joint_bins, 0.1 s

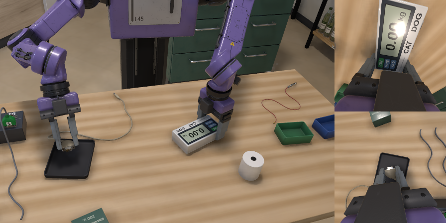R joints 51 48 146 91 26 98 163, 650 -316 67, 52 10 -85, 19 -98 0, 30. L joints 124 -1 25 69 -4 -70 -19, 598 93 22, 0 0 -100, -91 -41 0, 75. Torso joints 674. Camera 1249 -222 667, -74 20 -65, 20 98 7

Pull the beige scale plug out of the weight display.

128 128 128 128 128 128 128 54 128 128 128 128 128 128 128 254 128
